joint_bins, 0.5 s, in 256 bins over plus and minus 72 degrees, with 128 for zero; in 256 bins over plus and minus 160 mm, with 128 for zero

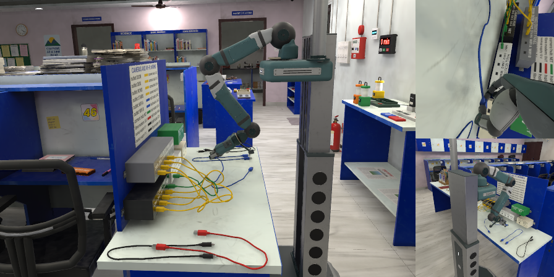R joints 1 104 114 -98 -64, 375 -31 47, 55 -55 -63, 71 70 0, 3, tips 18 33 107, 19 58 108, 7 45 63. Torso joints 929. Base. Camera 259 1573 546, 9 -97 -24, -100 -8 -3

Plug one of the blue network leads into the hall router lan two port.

114 130 132 120 128 0 128 128 128 128 128 128 128 128 128 128 128 128 128
